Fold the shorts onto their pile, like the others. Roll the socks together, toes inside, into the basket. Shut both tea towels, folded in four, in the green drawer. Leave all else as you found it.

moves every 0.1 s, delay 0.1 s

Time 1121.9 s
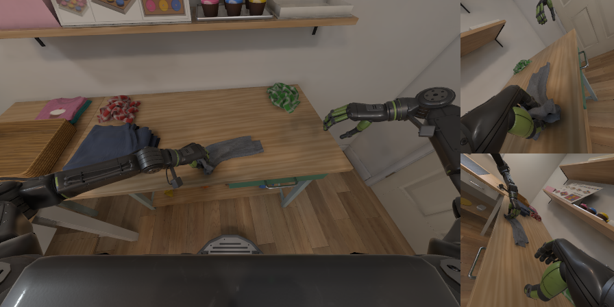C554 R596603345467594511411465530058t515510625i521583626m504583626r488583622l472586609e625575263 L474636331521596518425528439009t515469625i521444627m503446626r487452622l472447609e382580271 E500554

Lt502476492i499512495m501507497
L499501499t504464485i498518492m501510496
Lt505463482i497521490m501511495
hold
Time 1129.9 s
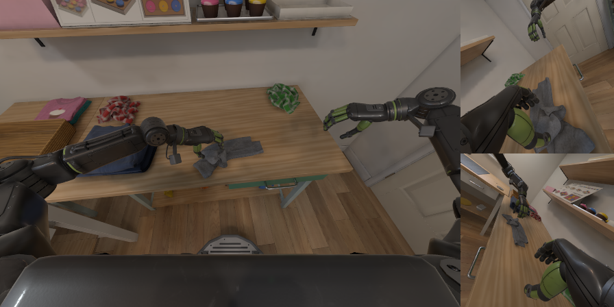C554 R596602345467594511411466530058t515510625i521583626m504583626r488583622l472586609e626575265 L483621337522597511413524457064t515493624i521413625m504414625r487413622l472411609e388577284 E500554

B536482501
B528486500
B514493500
hold
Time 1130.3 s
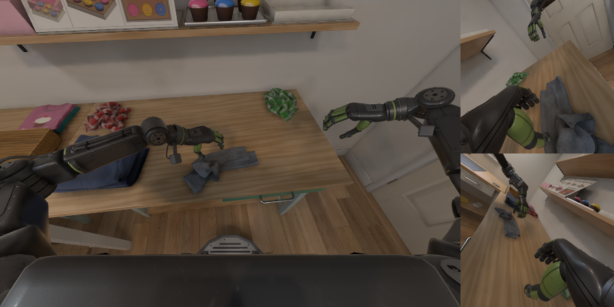C555 R596604344467594510411465530058t515510625i521583626m504583626r488583622l472586609e624575261 L482622336521597510413523457064t515493624i521413625m504414625r487413622l472411609e386577279 E500554

hold
hold
hold
hold
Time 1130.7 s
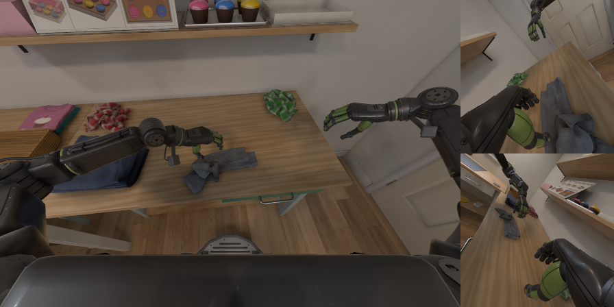C554 R596601344467594511411466530058t515510625i521583626m504583626r488583622l472586609e626575264 L483621337522597511413524457064t515493624i521413625m504414625r487413622l472411609e387577283 E500554

hold
hold
hold
hold
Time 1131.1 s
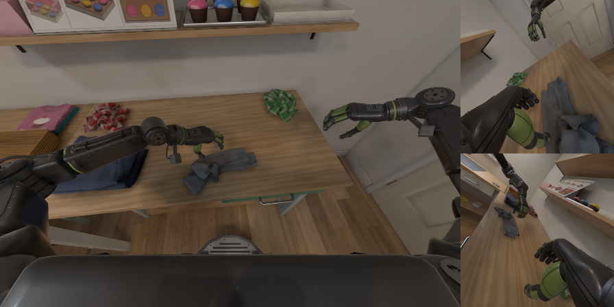C554 R596603344467594510411465530058t515510625i521583626m504583626r488583622l472586609e625575262 L483621336521597511413524457064t515493624i521413625m504414625r487413622l472411609e387577281 E500554

L500500493499502503500t500495500i500504500m500504500r500503500l500501500
L502502489498505506500t500494500i500511500m500511500r500510500l500510500
L504502486497506507500t500494500i500506500r500506500l500510500
L503502485497506507500t500495500i500505500m500505500r500505500l500503499
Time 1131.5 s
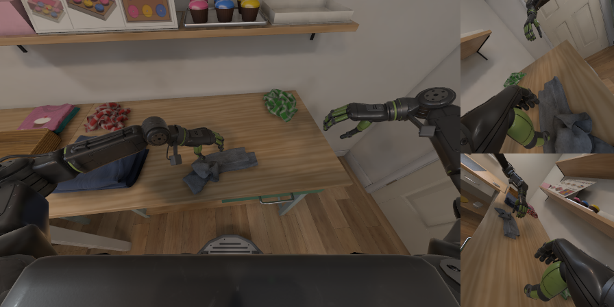C554 R596602345467594511411465530058t515510625i521583626m504583626r488583622l472586609e625575263 L483622334517598509410519460056t515489624i521418625m504418625r487417622l473415610e388576283 E500554

L502502484497506507500t500496500i500503500m500502500r500503500l500502500
L502502484498506507500t500496500
L503502485498506507500t500497500m500501500l500502500
L503502485497506508500t501489498i500506499m500503499
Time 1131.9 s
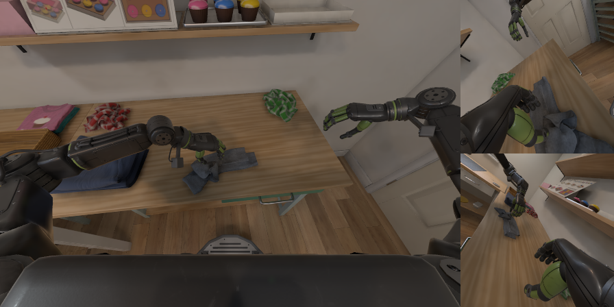C554 R596603345467594511411465530058t515510625i521583626m504583626r488583622l472586609e625575263 L484623328507600504406508468045t515484624i521424625m504424625r487423622l473421609e390575286 E500554

L503502485497506508500t500497500i500502500m500501500
L502502486498506507500t500502500i500499500m500499500
L501506490t499505501m500498501
L500509495499501501500
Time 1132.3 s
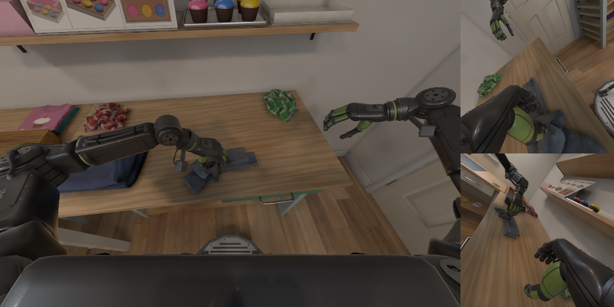C554 R596603345467594510411465530058t515510625i521583626m504583626r488583622l472586609e625575263 L485625321495600500403495477040t515480624i521426625m504425625r487424622l473422609e394575289 E500554

L499511498
L499512498
L499512498
L500511498
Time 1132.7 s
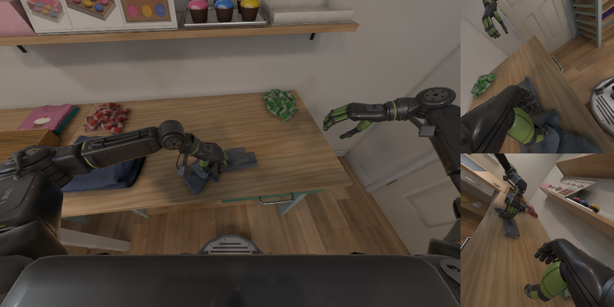C554 R596603345467594511411465530058t515510625i521583626m504583626r488583622l472586609e625575263 L485629320495600499403495477043t515482624i521425625m504424625r487424622l473422609e394576289 E500554

L500511498
L499510497
L499506498
hold
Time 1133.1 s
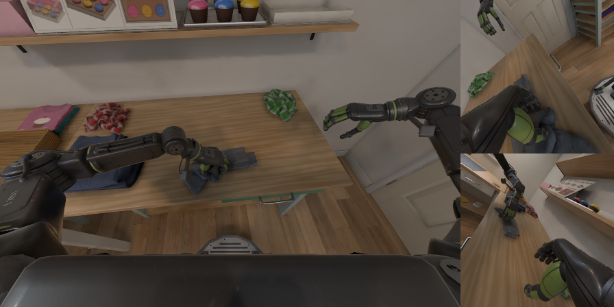C554 R596603345467594511411465530058t515510625i521583626m504583626r488583622l472586609e625575263 L485634320495600499403495477043t515482624i521425625m504424625r487424622l473422609e394579288 E500554

hold
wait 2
Lt500495500i500504500m500505500r500506500l500505500
L499498500
L499497500t500495500i500504500m500505500r500506500l500505500
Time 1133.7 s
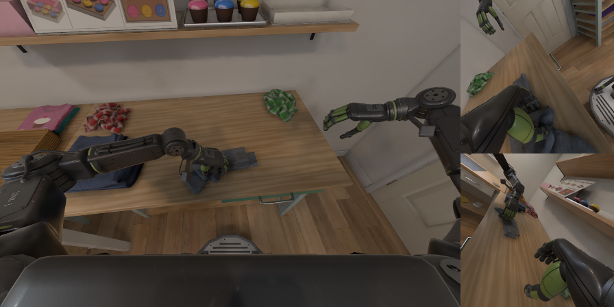C554 R596603345467594511411465530058t515510625i521583626m504583626r488583622l472586609e625575263 L485635320495600499403495477038t515479624i521427625m504427625r487427622l473425609e395579288 E500554

Lt500496500i500504500m500505500r500506500l500505500
L499498500t500496500i500504500m500505500r500506500l500505500
L499498500t500496500i500504500m500505500r500506500l500505500
L499497500t500496500i500504500m500505500r500506500l500505500
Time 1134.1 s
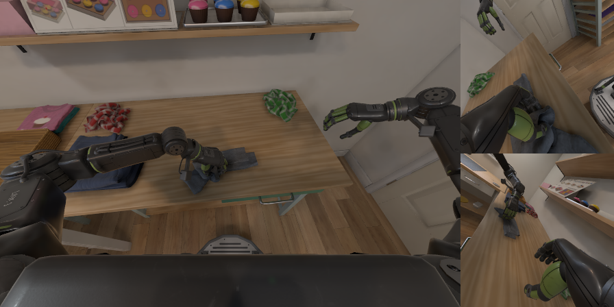C554 R596603345467594511411465530058t515510625i521583626m504583626r488583622l472586609e625575263 L485634320495600499403495477027t515475624i521432625m504433625r487434622l473431609e395579288 E500554

Lt500495500i500504500m500505500r500506500l500505500
Lt500495500i500504500m500506500r500506500l500505500
Lt500495500i500504500m500506500r500506500l500505500
Lt500495500i500504500m500506500r500506499l500505500
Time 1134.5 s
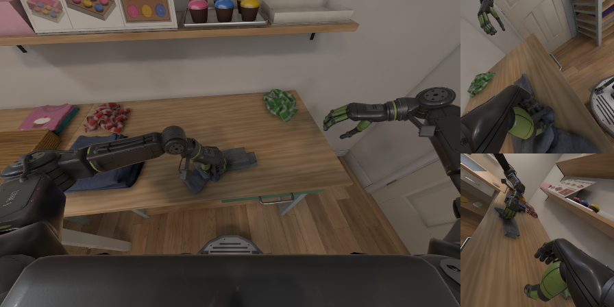C554 R596603345467594511411465530058t515510625i521583626m504583626r488583622l472586609e625575263 L485634320495600499403495477016t515469625i521437625m504440626r487442622l473437609e395579288 E500554

Lt500495500i500504500m500506500r500506499l500505500
Lt500495500i501504501m500506500r500506500l500505500
Lt500494499i501504500m500506499r500505500l500505500
Lt500494500i500506500m500506500r500505500l500505500
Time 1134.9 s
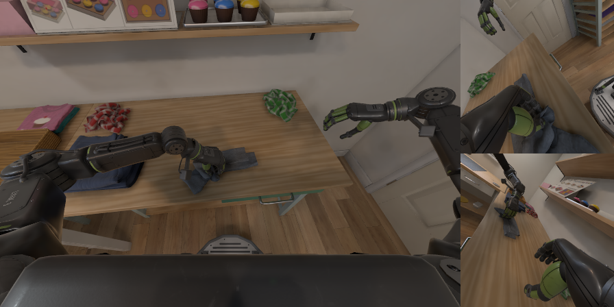C554 R596603345467594511411465530058t515510625i521583626m504583626r488583622l472586609e625575263 L485634320495600499403495477002t515463625i521442626m504448626r487450622l473445609e394579288 E500554

Lt500495500i500507500m500505500l500505500
Lt500494500i500506500l500505500
Lt500494499i500508498
Lt501483494i499510496m501507496
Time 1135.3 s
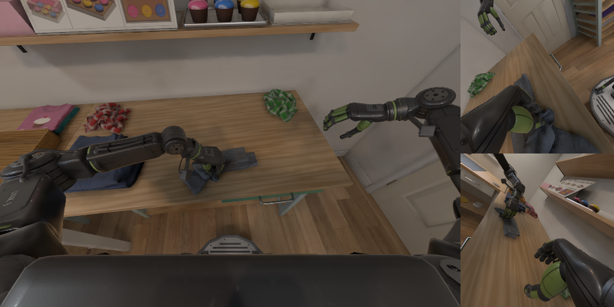C554 R596603345467594511411465530058t515510625i521583626m504583626r488583622l472586609e625575263 L485634320495600499403495477000t515463626i522447626m503449627r487453622l472450610e394579288 E500554

Lt503470487i498515493m501511494
Lt504460480i497520490m502514492
Lt504462481i497520491
hold
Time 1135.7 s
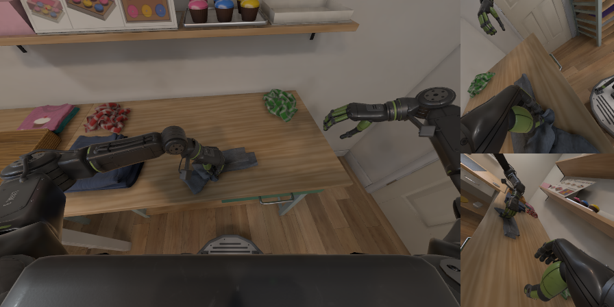C554 R596603345467594511411465530058t515510625i521583626m504583626r488583622l472586609e625575263 L485634320495600499403495477000t515458625i522448626m502450627r487453622l473451609e394579288 E500554

R497499499r500498500l500497500 L499498499
R486501500500497498500t500508499i500496499m500498499 L496494499501499498500
R475504501499494496500t500503500i500498500m500497500r500498500 L494489499501498497500
R469505502499493495500t500511499i500494500m500496500 L492488498501498496500
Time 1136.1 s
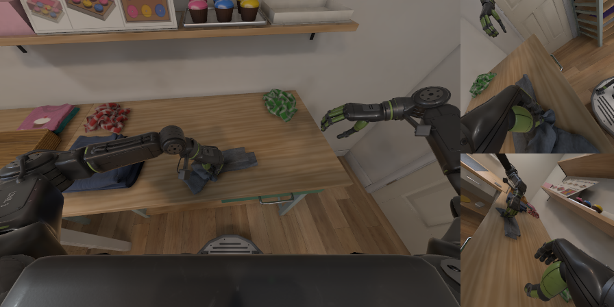C554 R592603345468594509410467527052t515514624i521580625m504582625r488582622l472583609e624576264 L485632320497600500403497476000t515458625i522448626m502450627r487453622l473451609e393578288 E500554

R469505503499493495500t500498500i500500501m500499500 L492487498501498496500
R469505502499493495500t500497500i500501500 L492487499501497496500
R470505502500494495500 L493487499501497496500
R470506501500494496500 L493488498501498496500
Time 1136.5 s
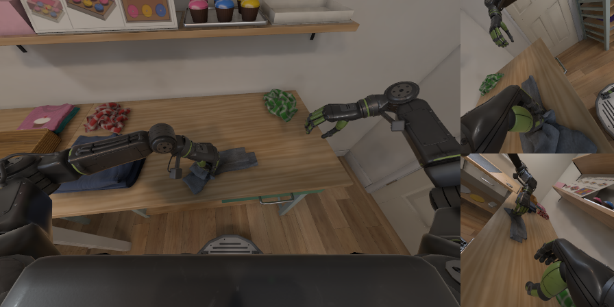C554 R578607346476597504405476517051t515514624i521580625m504580625r488581622l472583609e620579271 L482627320503600501404503472000t515458625i522448626m502450627r487453622l473451609e388576283 E500554

R470505501500494496500 L493488498501498496500
R470505501499494496500 L493490499501498497500
R472506501500495497500 L493492499501497498500
R472506501500496497500 L493492498501497498500
